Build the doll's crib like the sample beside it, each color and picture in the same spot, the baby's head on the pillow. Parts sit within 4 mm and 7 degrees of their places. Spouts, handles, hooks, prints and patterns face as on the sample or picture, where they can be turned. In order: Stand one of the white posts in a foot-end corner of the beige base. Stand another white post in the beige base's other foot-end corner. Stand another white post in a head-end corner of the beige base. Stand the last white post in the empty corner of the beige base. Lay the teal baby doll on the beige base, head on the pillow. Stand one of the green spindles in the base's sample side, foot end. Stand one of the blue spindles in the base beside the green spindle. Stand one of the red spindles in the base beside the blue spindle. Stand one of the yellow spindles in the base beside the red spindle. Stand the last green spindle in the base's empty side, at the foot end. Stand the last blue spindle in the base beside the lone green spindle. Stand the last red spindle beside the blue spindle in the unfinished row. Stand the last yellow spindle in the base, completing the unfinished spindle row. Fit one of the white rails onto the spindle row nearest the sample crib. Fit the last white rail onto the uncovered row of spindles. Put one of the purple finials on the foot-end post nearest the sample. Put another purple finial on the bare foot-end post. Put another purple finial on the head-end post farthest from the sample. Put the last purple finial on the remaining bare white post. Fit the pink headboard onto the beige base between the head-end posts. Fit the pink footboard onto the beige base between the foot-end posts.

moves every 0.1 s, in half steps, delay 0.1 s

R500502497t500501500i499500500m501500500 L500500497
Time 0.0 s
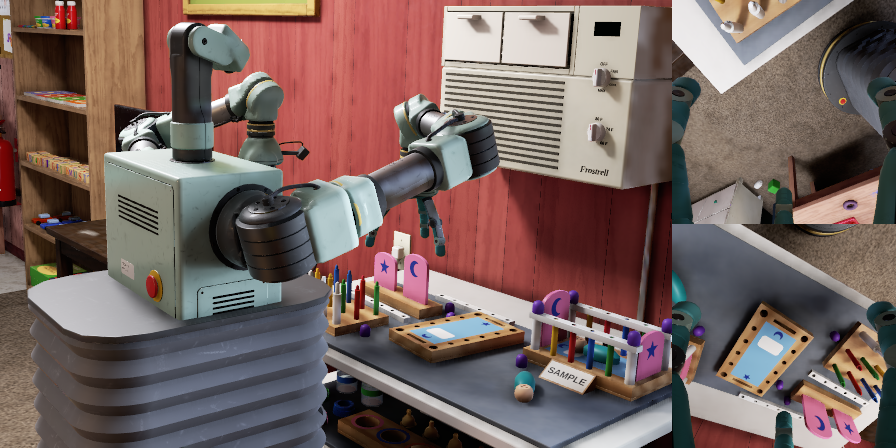C512 R539590657500600500441500581142t500418647i571541647m429541647e551535588 L461584704500600500559500419142t500582647i571459647m429459647e397554712

R499504496t500509500i492496500m508496500
R499508496t500512500i490494500m510494500
R499508496t500511500i491494500m509494500
Rt500508499i491495499m509495499
Rt500506500i491495500m509495500
Rt500505500i491495500m509495500
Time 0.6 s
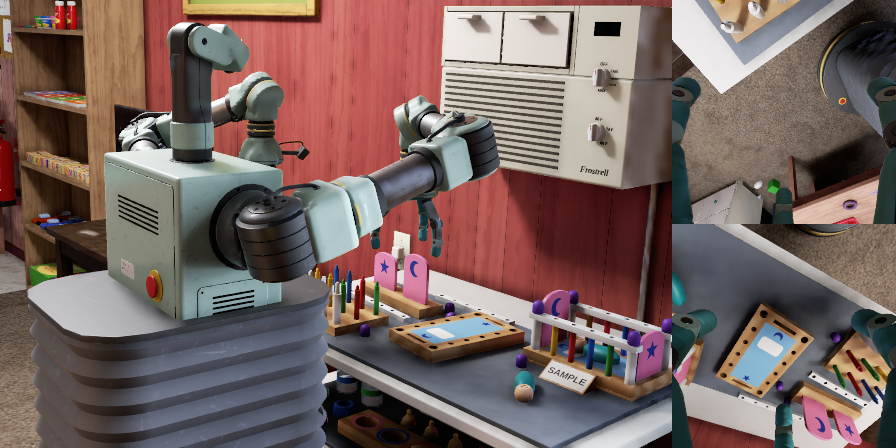C512 R539591657500600500441500581122t500431647i560535647m440535647e552536588 L461584704500600500559500419142t500582647i571459647m429459647e397554712

Rt500506500i490494500m510494500
Rt500507500i490494500m510494500
Rt500508500i490494500m510494500
Rt500508500i490494500m510494500
Rt500508500i490494500m510494500
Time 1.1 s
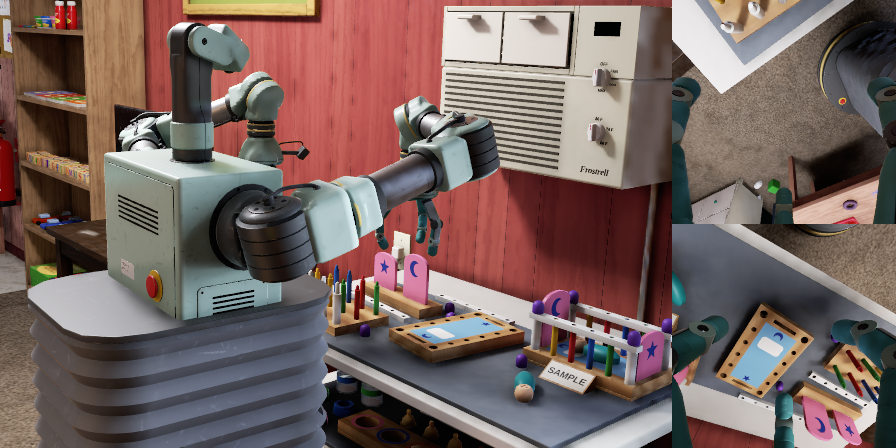C512 R539591657500600500441500581091t500442647i544526647m456526647e552536588 L461584704500600500559500419142t500582647i571459647m429459647e397554712

R499502496t500508500i490494500m510494500
Rt500508500i489494500m511494500
Rt500511500i489494500m511494500
R499502496t500512500i489494500m511494500
Rt500512500i489494500m511494500
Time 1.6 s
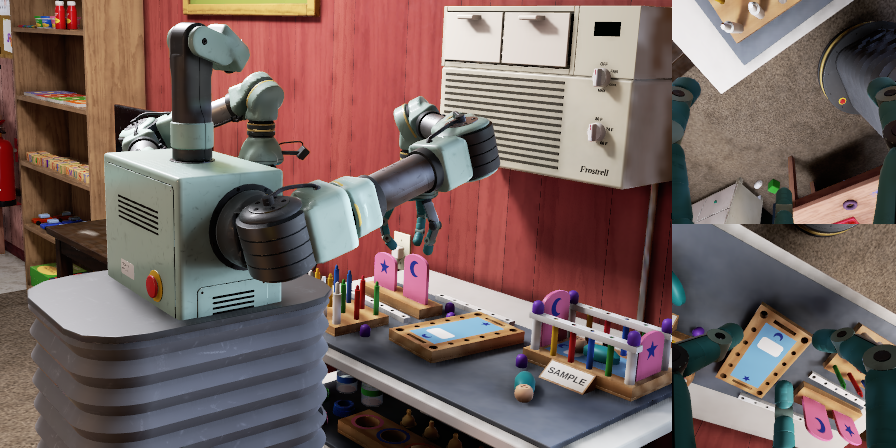C512 R539591657500600500441500581062t500453647i531518647m469518647e552536588 L461584704500600500559500419142t500582647i571459647m429459647e397554712

Rt500512500i490494500m510494500
Rt500513500i495497500m505497500
Rt500513500i496497500m504497500
Rt500507500i498499499m502499499 B500500501
Rt500506497i488493495m512493495 B503503507
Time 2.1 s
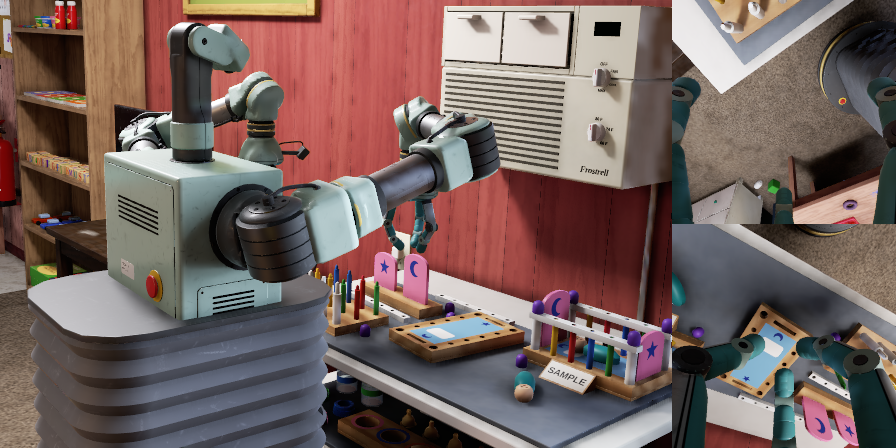C512 R539591657500600500441500581029t500473647i518510647m482510647e552536588 L461584704500600500559500419142t500582647i571459647m429459647e397554712

Rt500504500i499499500m501499500 B508508519
Rt500507498i493496497m507496497 B514514532
R498504504t500511495i489494493m511494493 B519519544
Rt500501500i501501500m499501500 L498506504 B523523554
Rt500496502i507504503m493504503 B526527562
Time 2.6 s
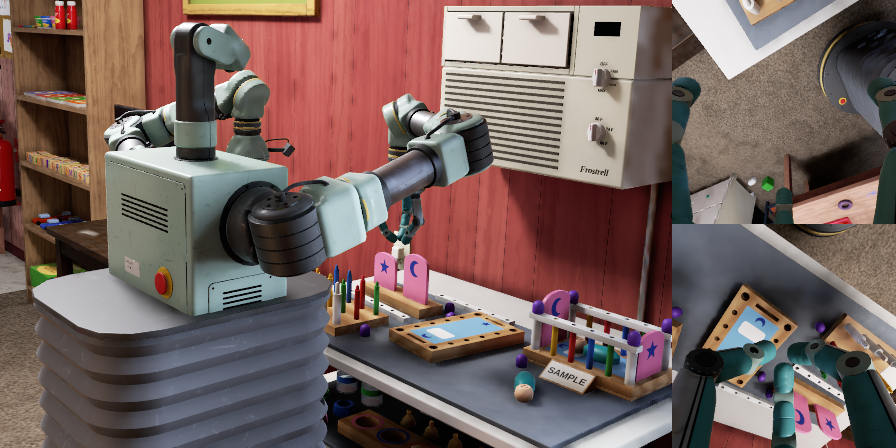C512 R532591672500600500435500576006t500486644i508505643m492505643e551536605 L451584712500600500566500425142t500582647i571459647m429459647e387554716

Rt500494504 B528530569
B530532574
B531533577
Rm499501501 B531534578
B531533576
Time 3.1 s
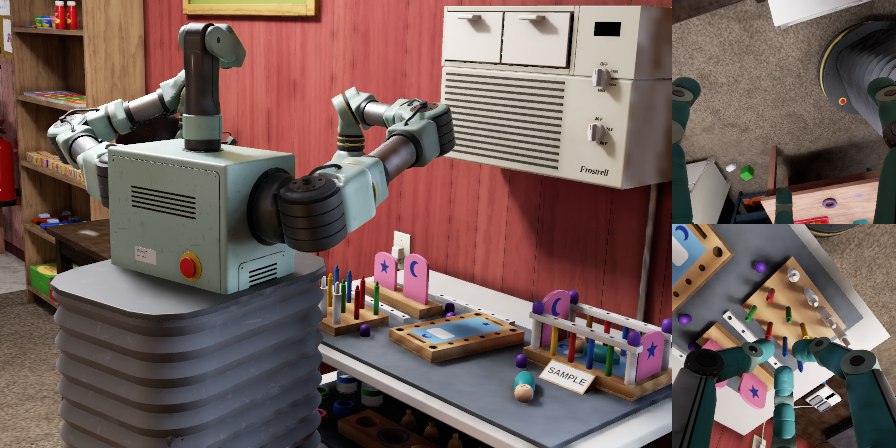C512 R505591715500600500417500556019t500482647i515508646m485508646e541536654 L416584732500600500583500444142t500582647i571459647m429459647e353554719

B529531572
B527528565
B523524557
B519520547
B515515536
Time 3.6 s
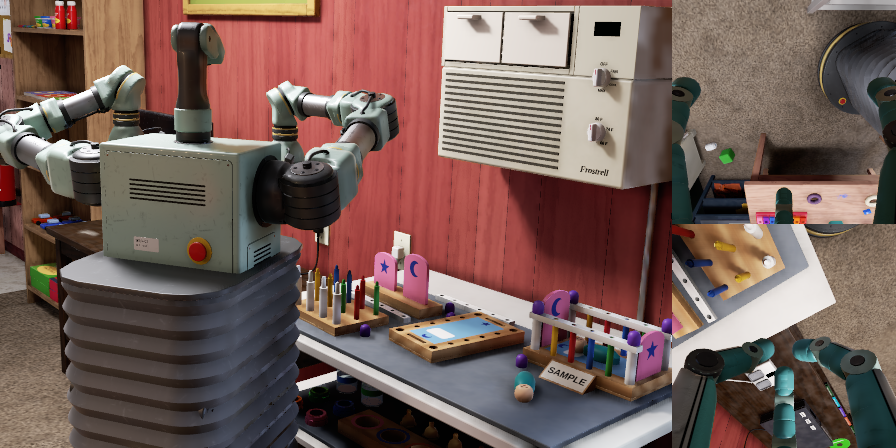C512 R468591748500600499406500533020t500482647i515508646m484509647e519536699 L378585743500600500594500467142t500582647i571459647m429459647e320554713

B511510524
B505505511
hold
hold
hold
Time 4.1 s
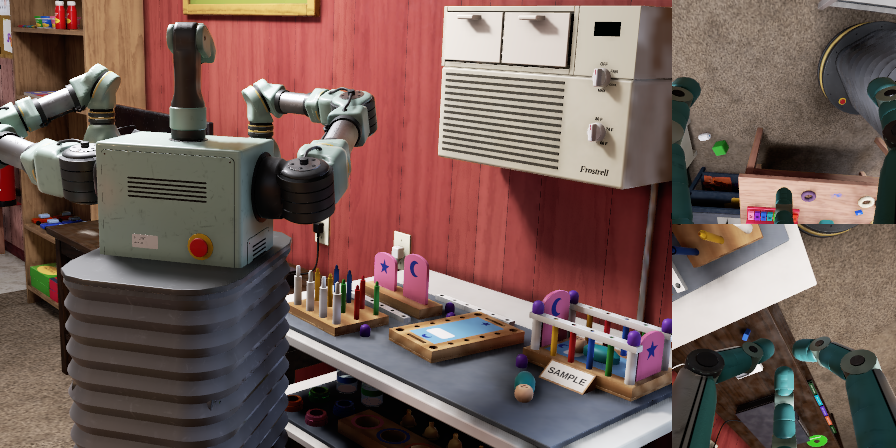C512 R457591756500600500403500526020t500482647i515508646m484509647e510536711 L366584743500600500597500474142t500582647i571459647m429459647e311554710

hold
hold
E488503
E463508
E430515
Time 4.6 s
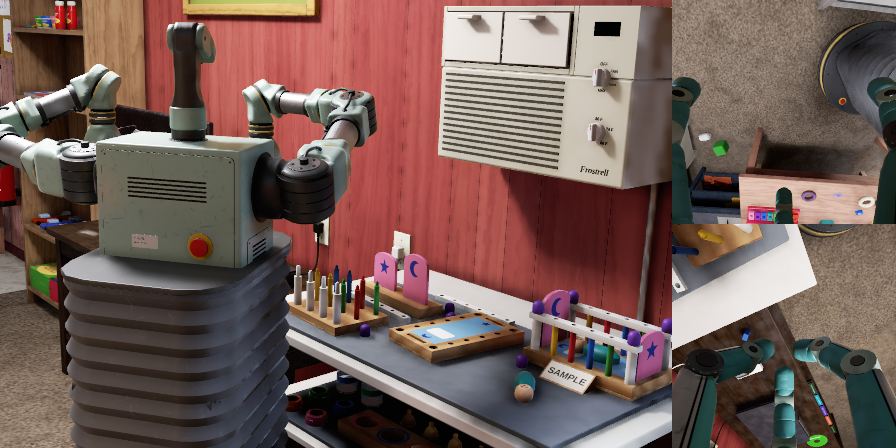C512 R457591756500600500403500526020t500482647i515508646m484509647e510536711 L367584744500600500597500474142t500582647i571459647m429459647e311554710

E398521
E372527
E357530
E355531
E365529
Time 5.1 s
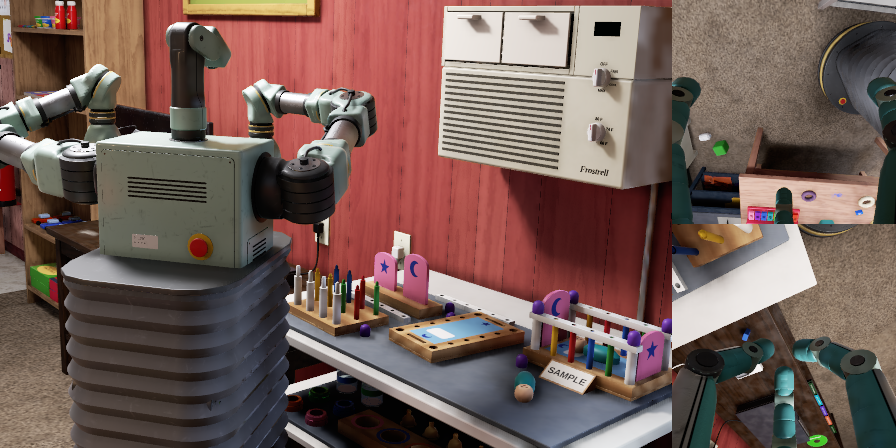C512 R457591756500600500403500526020t500482647i515508646m484509647e510536711 L367584744500600500597500474142t500582647i571459647m429459647e311554710

E388524
E420517
hold
hold
hold
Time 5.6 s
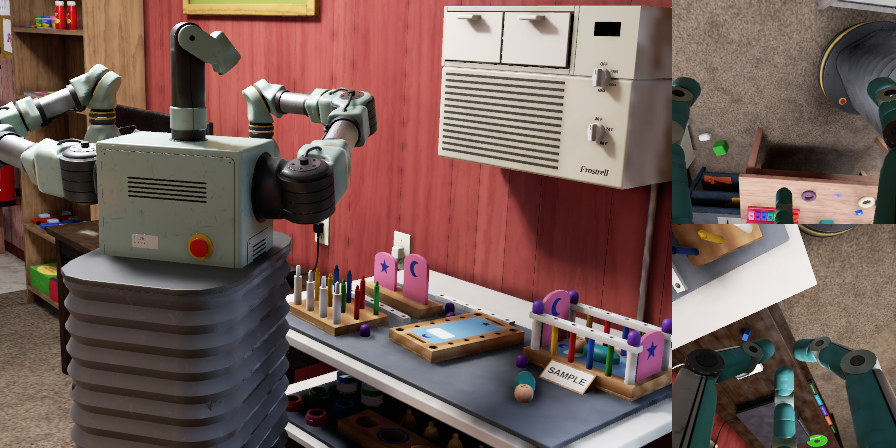C512 R457591756500600500403500526020t500482647i515508646m484509647e510536711 L367584744500600500597500474142t500582647i571459647m429459647e311554710

hold
hold
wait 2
R514508477500492500500
R533516455500484500500
R556524428500474500500
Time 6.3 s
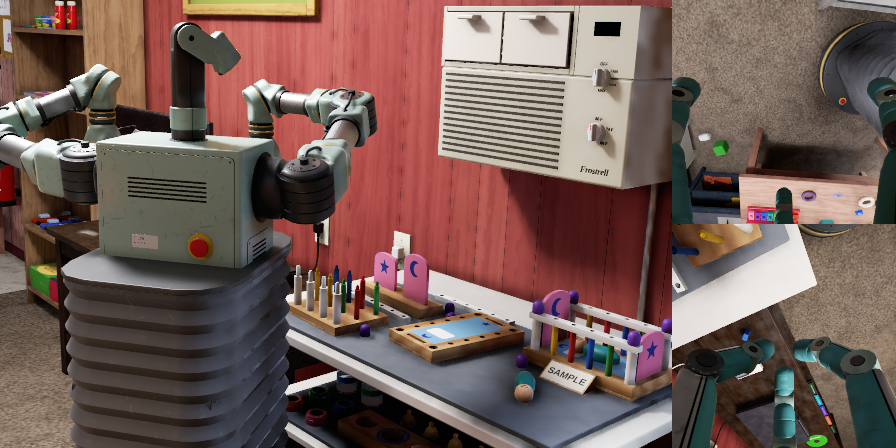C512 R457591755500600500403500525020t500482647i515508646m484509647e510536711 L367584744500600500597500474142t500582647i571459647m429459647e311554710

R572530409500466500500
R582534395500462500500
R584536390500458500500
R586538386500458500500
R586538386498458499500
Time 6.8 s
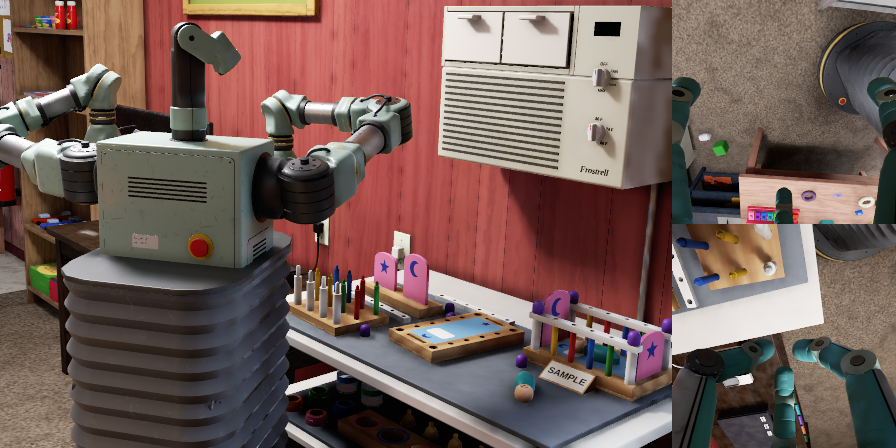C512 R471597739500600501400500504020t500482647i515508646m484509647e530539703 L367584744500600500597500474142t500582647i571459647m429459647e311554710

R587540384498458499500
R588542387498458499500
R586544386498458499500
R585548388498458499500
R581554393498460499500
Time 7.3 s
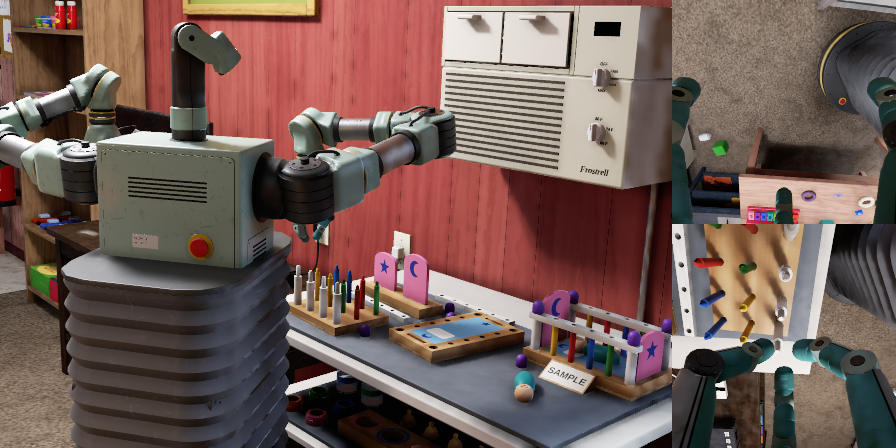C512 R488604717500600500403500476020t500482647i515508646m484509647e551543689 L367584744500600500597500474142t500582647i571459647m429459647e311554710

R575562401500462500500
R558564422500470500500
R540562445498480499500
R519544469498488499500
hold
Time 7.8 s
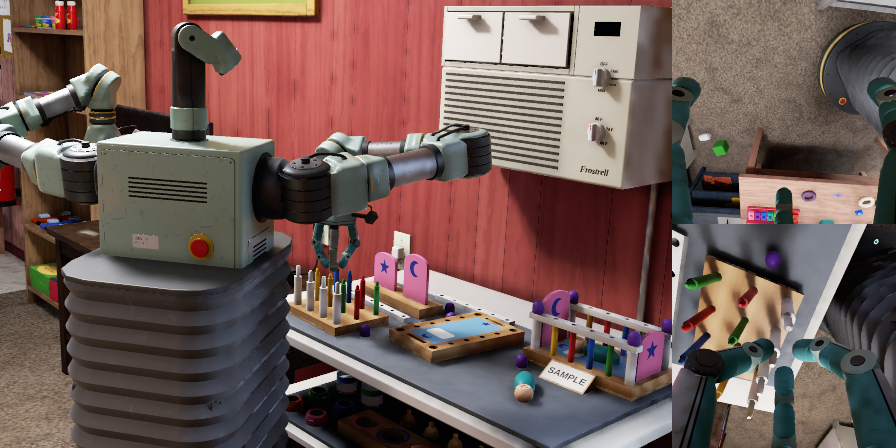C512 R502616699499600500411500454020t500482647i515508646m485509647e565550672 L367584743500600500597500474142t500582647i571459647m429459647e311554710

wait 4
R498502499
hold
R497504503
hold
hold
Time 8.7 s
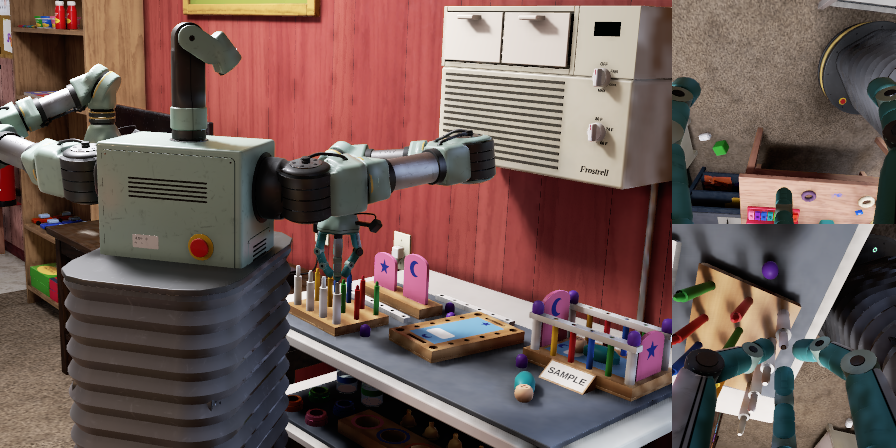C512 R503619697500600500412500452020t500482647i515508646m485509647e567552671 L367584743500600500597500474142t500582647i571459647m429459647e311554710

hold
hold
R499518497
R501534498
R502548496
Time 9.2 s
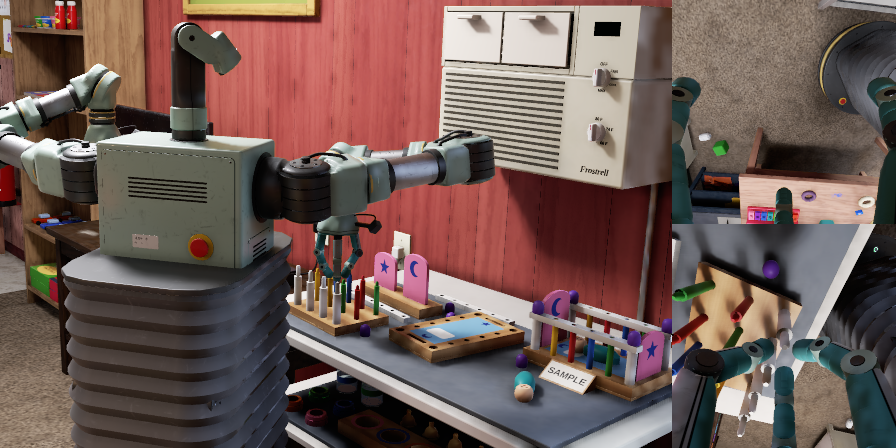C512 R503620698500600499413500452020t500482647i515508646m485509647e566552671 L367584743500600500597500474142t500582647i571459647m429459647e311554710

R501548498
R501536498
hold
hold
hold
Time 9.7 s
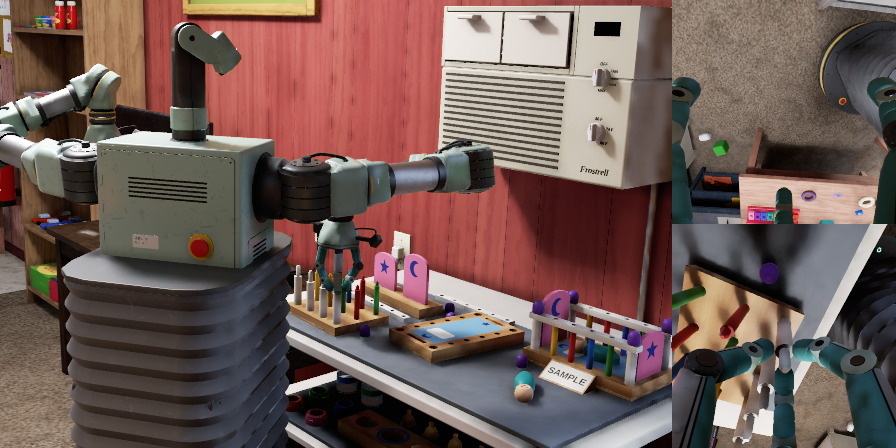C512 R504627697500600499413499452020t500482647i515508646m485509647e567557671 L367584743500600500597500474142t500582647i571459647m429459647e311554710

hold
R498502499t500505500i497499501m504498500
R498504499t500506500i497498501m505497500
Rt500506500i496498500
Rt500506500i495497500m505497500
Rt500506500i495497500m505497500
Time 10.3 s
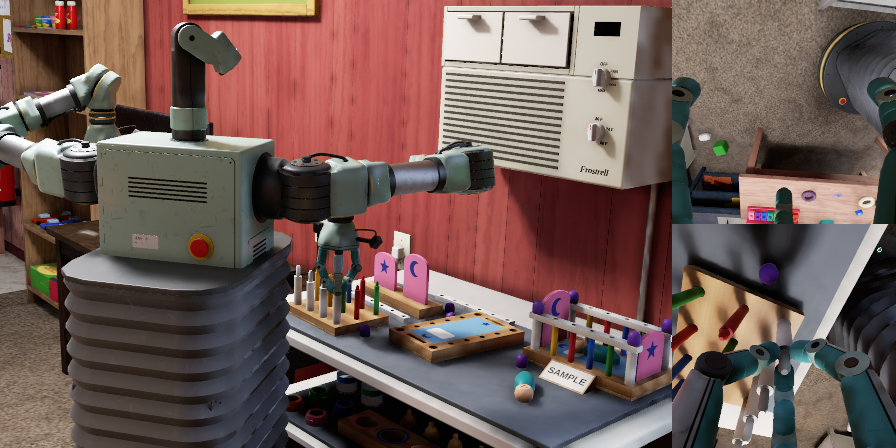C512 R504627697500600499413499452010t500488647i512507647m489507647e567557671 L367584743500600500597500474142t500582647i571459647m429459647e311554710

Rt500504500i495497500m503498500
Rt500504498i495497497m505497497
R499500502t500508494i489494492m512493492
R500484500t500513492i484491488m517490488
R504464500t500513492
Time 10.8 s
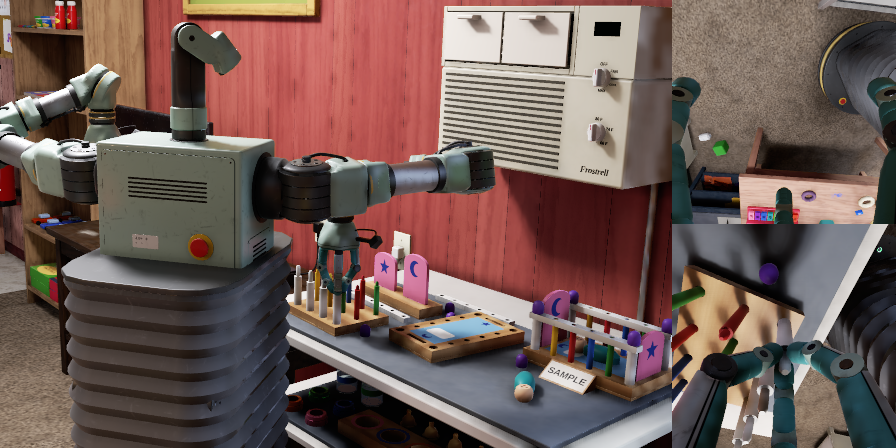C512 R504627697500600500413500452005t500490647i510506647m490506647e567557671 L367584743500600500597500474142t500582647i571459647m429459647e311554710

R520452498e516458466
R545452495e530460439
R579458491i485490490
R609464488t500512494m517491489
R627472485
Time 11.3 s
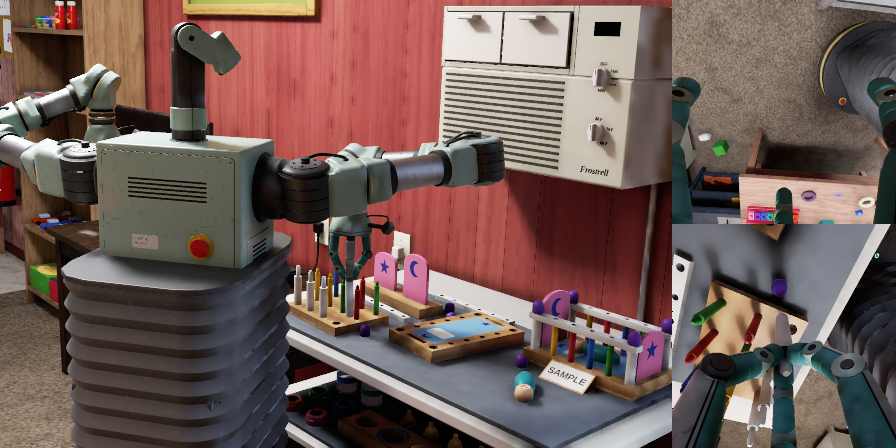C512 R512619697500600500413500452004t500491646i509506646m491505647e570552664 L366584743500600500597500474142t500582647i571459647m429459647e311554710

R636478485501500498500
R639484483
R641488484
R642492485
R642494485
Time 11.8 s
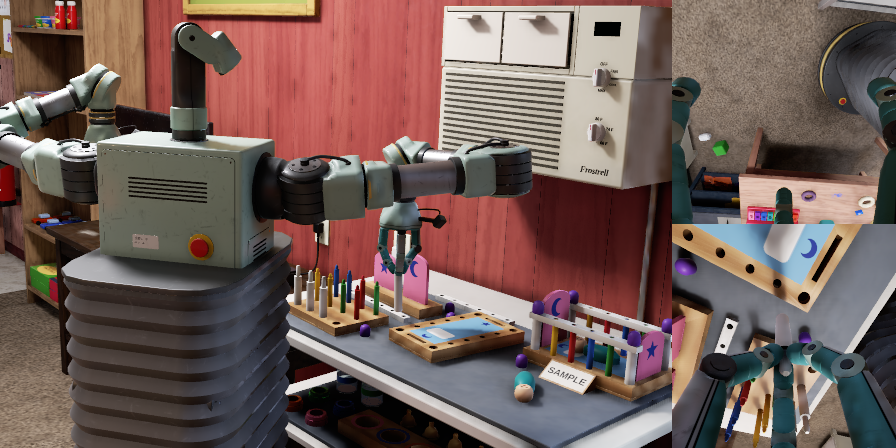C512 R539615694500600500412500452004t500491646i509506646m491505647e578552639 L367584743500600500597500474142t500582647i571459647m429459647e311554710

R642496485
R643496483
R643498483
R642500485m517492489
R642504485
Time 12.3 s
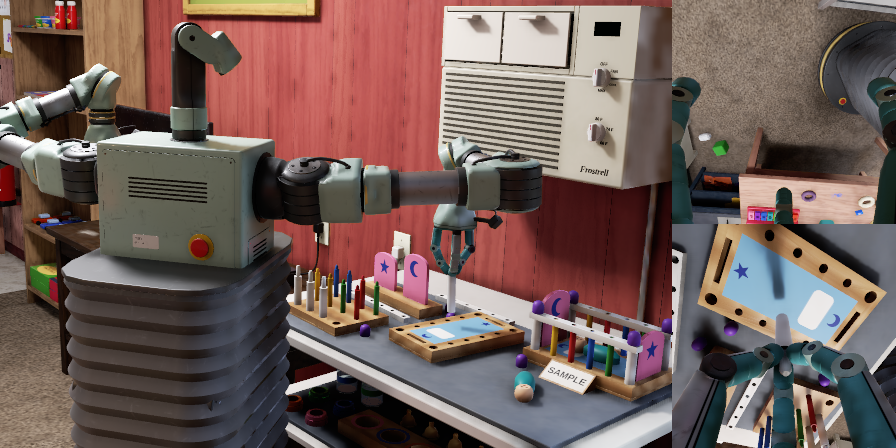C512 R567614691500600500412500452004t500491646i509506646m491505647e579555624 L367584743500600500597500474142t500582647i571459647m429459647e311554710

R640510486
R630516484
R616524487e498500499
R584534489e500500504
R554538494e500500506
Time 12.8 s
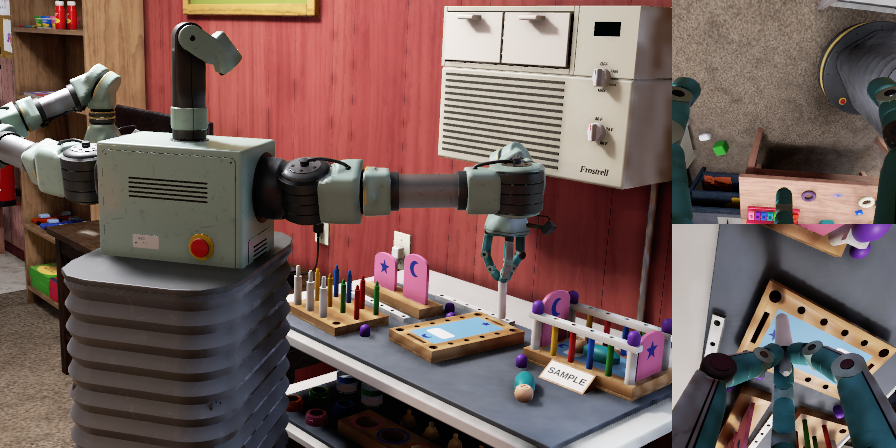C512 R593616689500600500412500452004t500491646i509506646m491505647e579557620 L367584743500600500597500474142t500582647i571459647m429459647e311554710

R528532496
hold
hold
Ri485489490m518493489
hold
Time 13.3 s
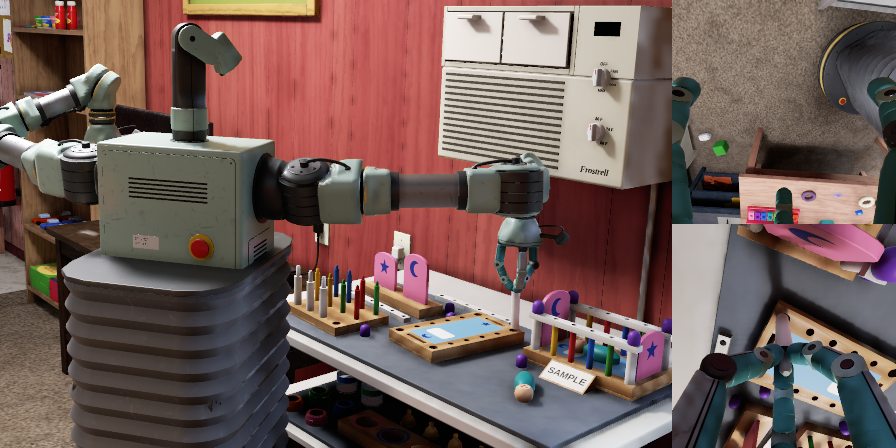C512 R598621688500600500413500452004t500491646i509506646m491505647e579557621 L367584743500600500597500474142t500582647i571459647m429459647e311554710

hold
R496504500
R492506499
R492510499
R494514498
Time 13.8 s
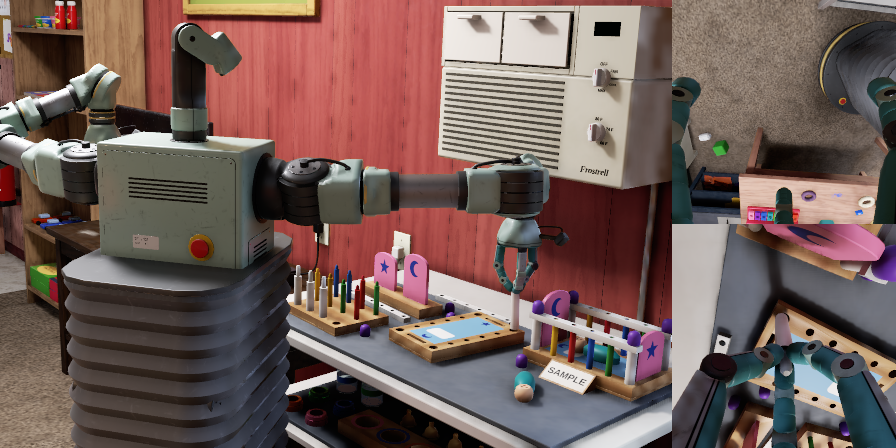C512 R598621688500600500412500452004t500491646i510506646m491506647e579557621 L367584743500600500597500474142t500582647i571459647m429459647e311554710

R498520499
R503528499
R504534500
R507542499
R509544499i484490490m516490490
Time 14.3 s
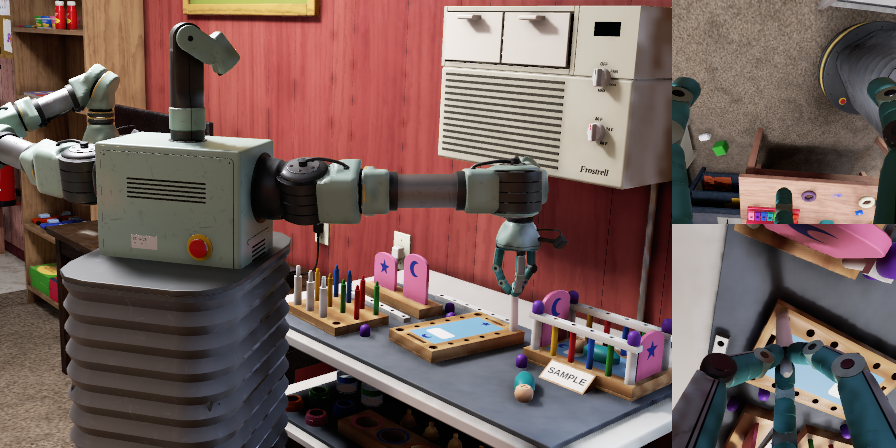C512 R598623688501600501413501452004t500492646i510506646m491506646e579558621 L366584743500600500597500474142t500582647i571459647m429459647e311554710

hold
hold
hold
hold
R502536494
R503544493
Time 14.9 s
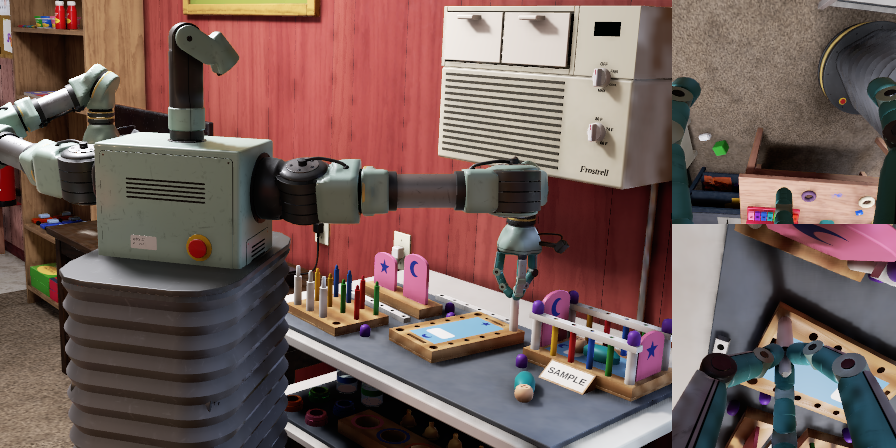C512 R598625688500600501413501451005t500491646i509506646m491506646e579558622 L366584743500600500597500474142t500582647i571459647m429459647e311554710

R504550491
R504550491
R506544492
R503538493
R503522497
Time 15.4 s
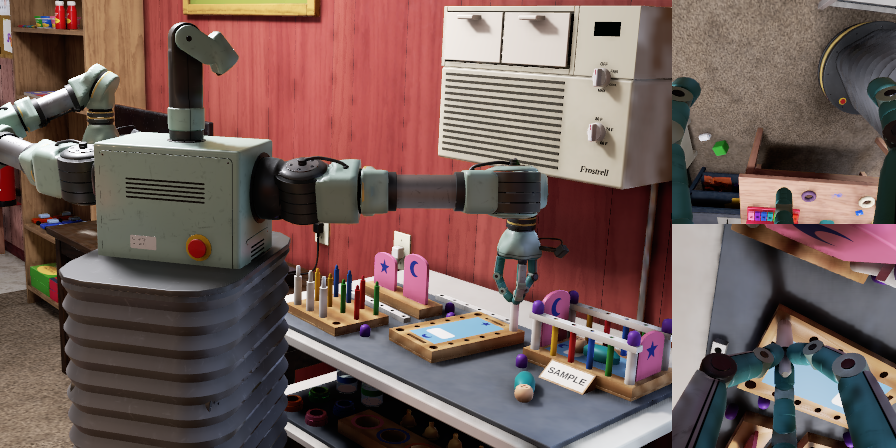C512 R598627688500600501413501451005t500491646i509506646m491506646e579559622 L366584743500600500597500474142t500582647i571459647m429459647e311554710

R502508501
R499504502
hold
hold
R498504499
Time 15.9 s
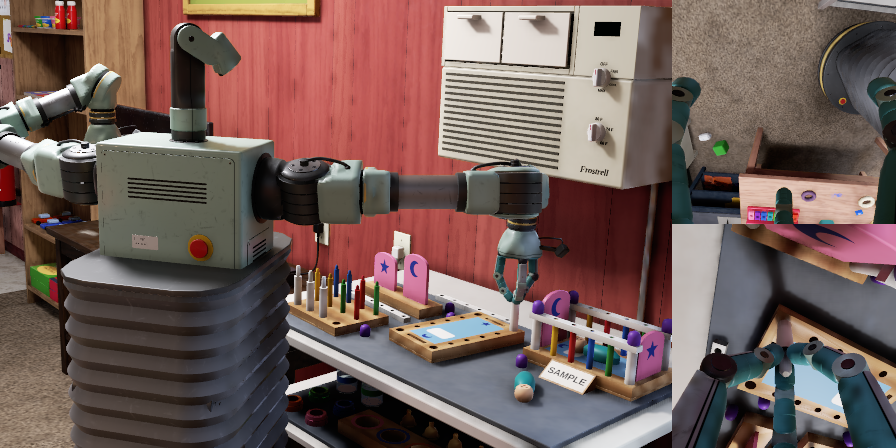C512 R599627688500600500413500452005t500491646i509506646m491506646e579559622 L367584743500600500597500474142t500582647i571459647m429459647e311554710

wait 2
R498502499t500509495i488493492m512492492
R497500501t500503499i496497498m504497498
Rt500499500i501500500m499500500
R497494501t500498500i502501500m498502500
R497474501t500497500i503502500m497502500
R495450502t500496500i504502500m497502500
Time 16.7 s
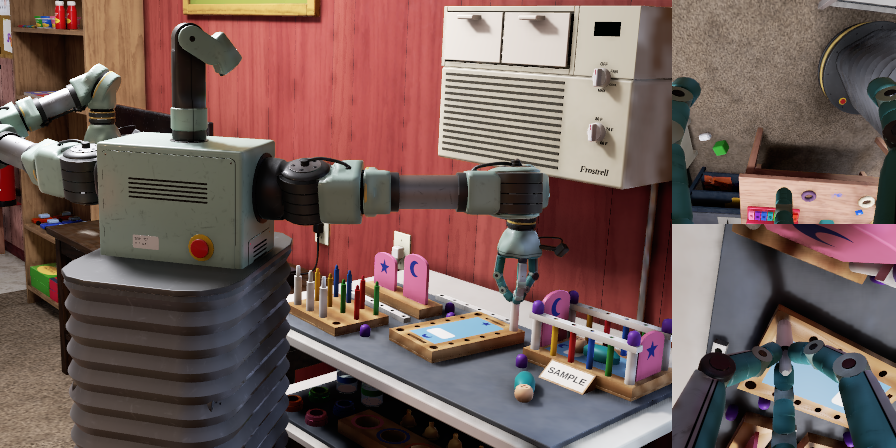C512 R599627688500600500412500452008t500489647i511507647m489506647e579559622 L367584743500600500597500474142t500582647i571459647m429459647e311554710

R483436504t500494500i505502500m496502500
R463434506500498500500i503501500
R433442511500494500500
R404452519500490500500
R378464523500488500500
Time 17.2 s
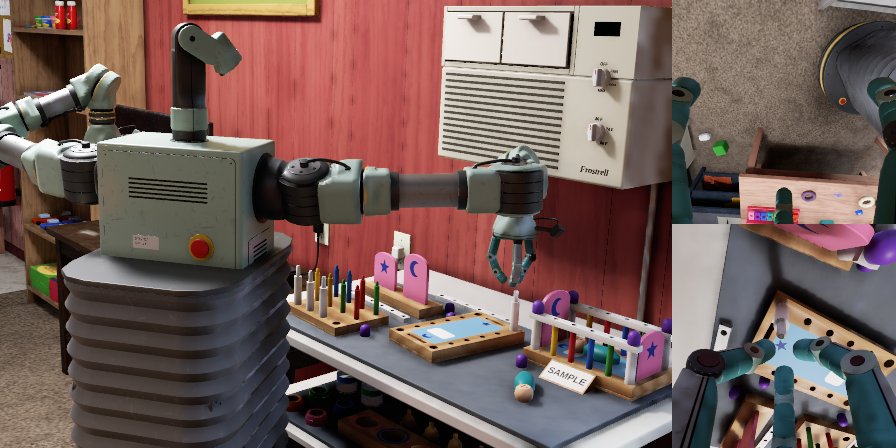C512 R596617689500600500413500451018t500483647i515509646m485509647e579557621 L366584743500600500597500474142t500582647i571459647m429459647e311554710

R364474526500486500500e499480523
R358482526500486500500
R355488527499486502500
R353494526499486502500
R353496526499486502500
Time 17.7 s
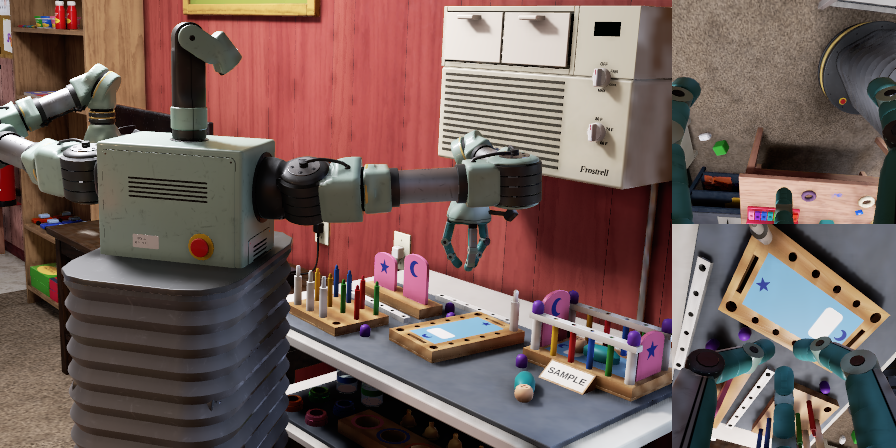C512 R569610694501600500418501443019t500482647i515509646m485509647e579553625 L366584743500600500597500474142t500582647i571459647m429459647e311554710

R352498528499486502500
R353500526500486500500
R352504528500486500500e481472598
R353506526499486502500
R353508526499486502500
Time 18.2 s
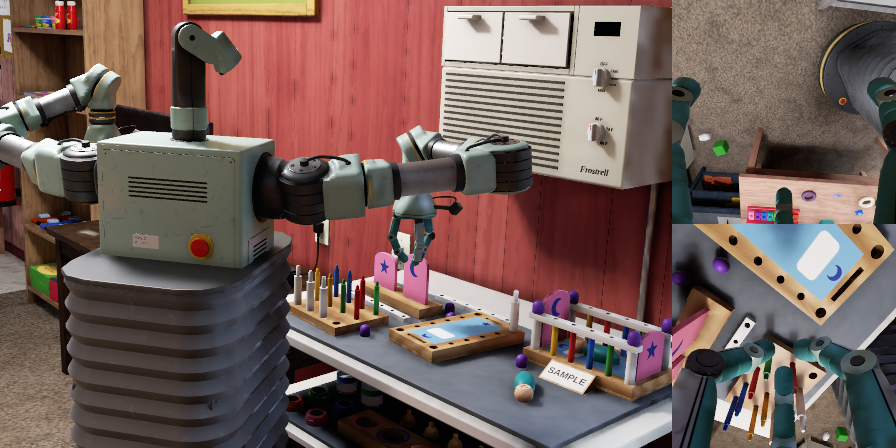C512 R541610700501600500423501436019t500482647i515509646m485509647e577549641 L367584743500600500597500474142t500582647i571459647m429459647e311554710

R353510526501486503500
R353516526501486503500
R356522525501486503500
R367530523500488500500
R386536520500488500500
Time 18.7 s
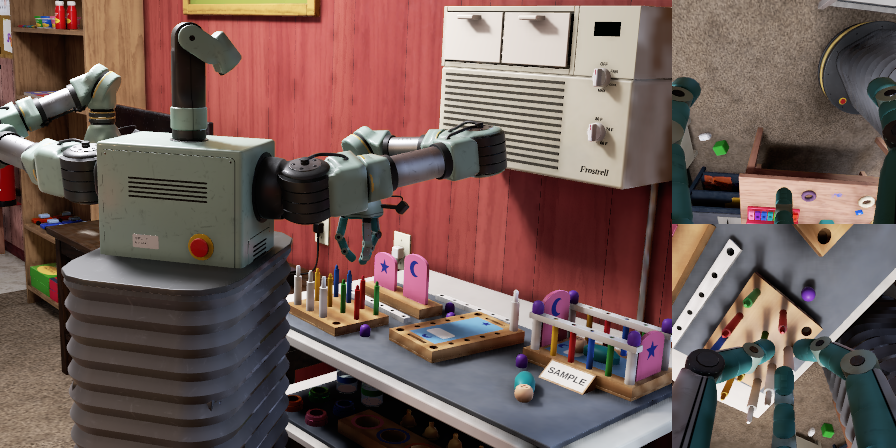C512 R513612705501600500430501429019t500482647i515509646m485509647e569547665 L367584743500600500597500474142t500582647i571459647m429459647e311554710

R414548514
R442558509
R468566504
R484568502e494536515
R494552500
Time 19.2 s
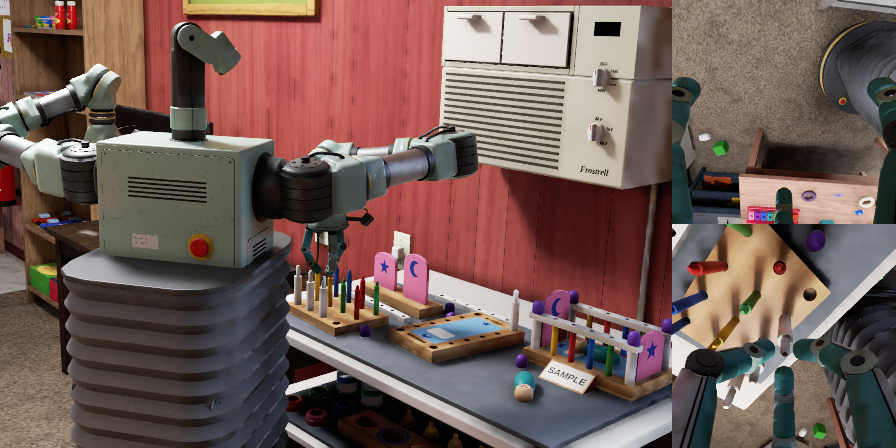C512 R497621708501600500434501425019t500482647i515509646m485509647e559552682 L367584743500600500597500474142t500582647i571459647m429459647e311554710

hold
hold
hold
R498502499500498500500
R498502499
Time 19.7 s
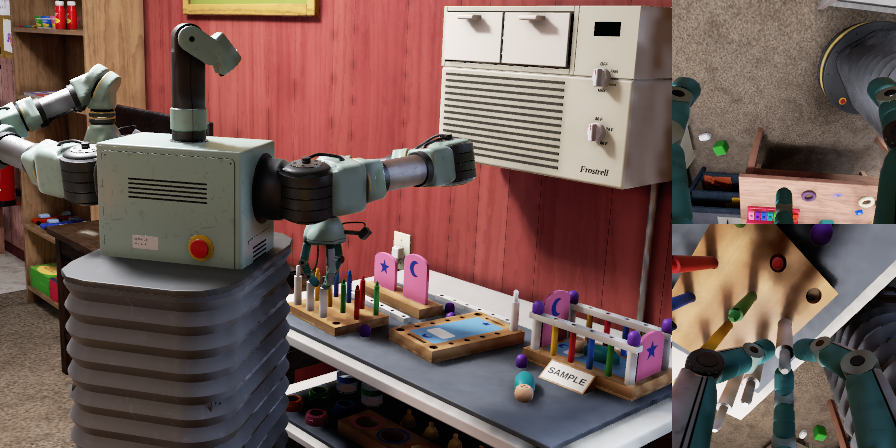C512 R496627708500600500434501425019t500482647i515509646m485509647e559555683 L367584743500600500597500474142t500582647i571459647m429459647e311554710

hold
hold
R498502499t500504500i497498500m504498500
R500504500t500505500i496498500m504497500
Rt500505500i496498500m504497500
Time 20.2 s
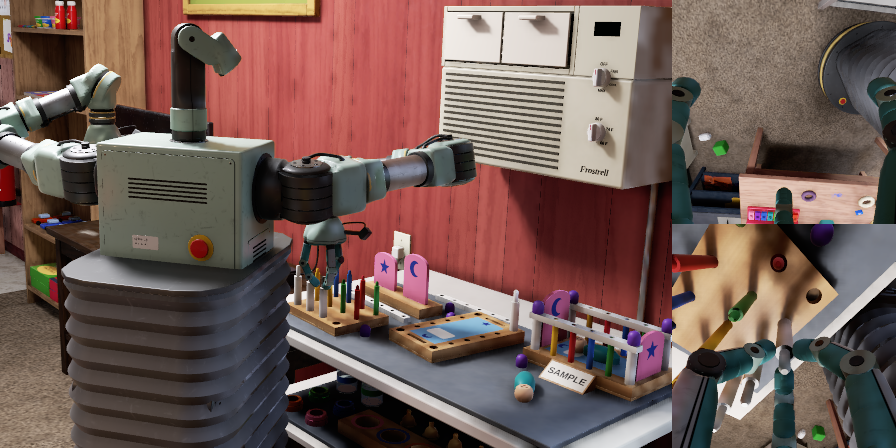C512 R496627708500600500434500425016t500484647i514508647m486508647e559555683 L367584743500600500597500474142t500582647i571459647m429459647e311554710

Rt500505500i496498500m505497500
Rt500505500i496497500m505497500
Rt500505500i496497500m505497500
Rt500503499i496498498m504498498
R498498499t500507495i490495493m510494493
R498480499t500512492i484491489m516491488
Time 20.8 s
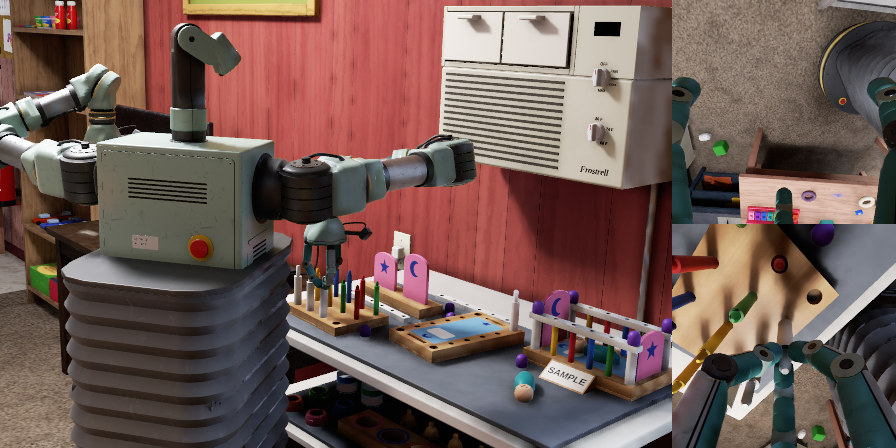C512 R496627708500600500434500425006t500490648i511506648m490505648e559556683 L367584743500600500597500474142t500582647i571459647m429459647e311554710

R500456500t500513492i484491489m517490488
R504428502t500512493m516491489
R513412501
R527408502t500511494
R540412502
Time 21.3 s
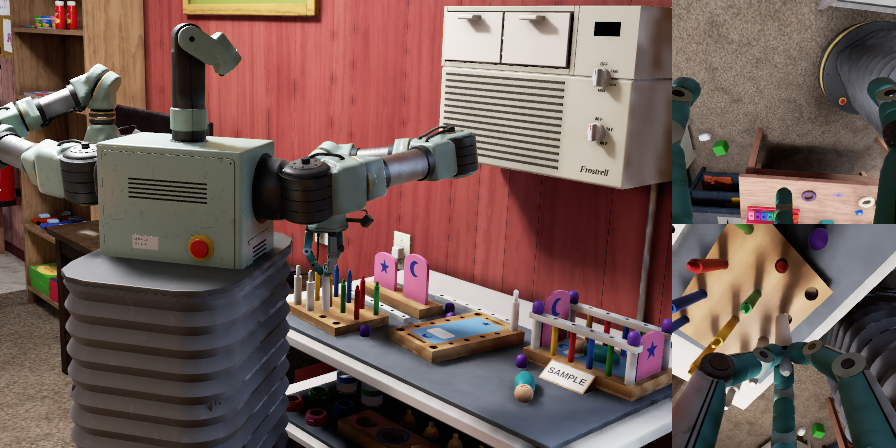C512 R497618708500600500434500425004t500491646i510506646m491505646e560550681 L367584743500600500597500474142t500582647i571459647m429459647e311554710

R558424502
R572436504
R589452504
R604466506
R619482506
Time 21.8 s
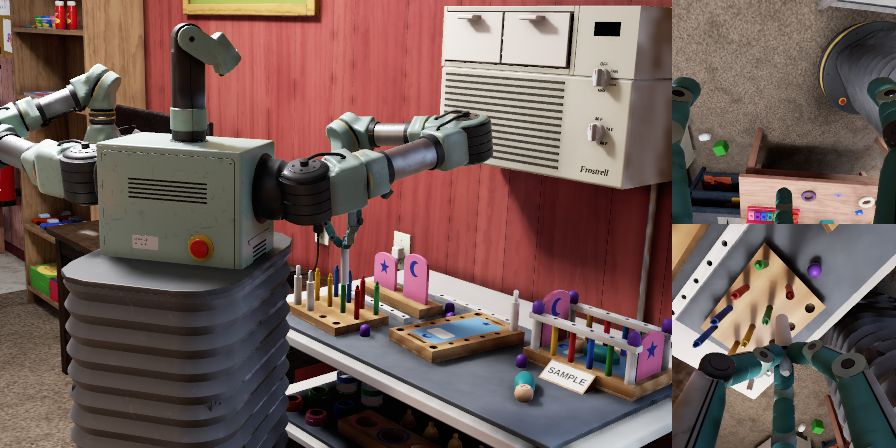C512 R509604709500600500434500425004t500491646i510505646m491505646e565542669 L367584743500600500597500474142t500582647i571459647m429459647e311554710

R630494506
R638506507e536508413
R642514507
R642522507
R640526506
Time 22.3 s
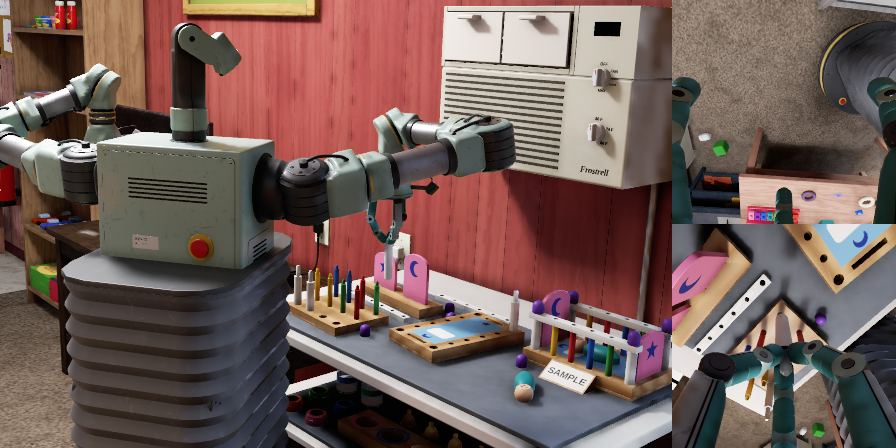C512 R534602711500600500434500425004t500491646i510505646m491505646e573543653 L367584743500600500597500474142t500582647i571459647m429459647e311554710

R640532506
R640534508
R640540506
R636544506
R626550504
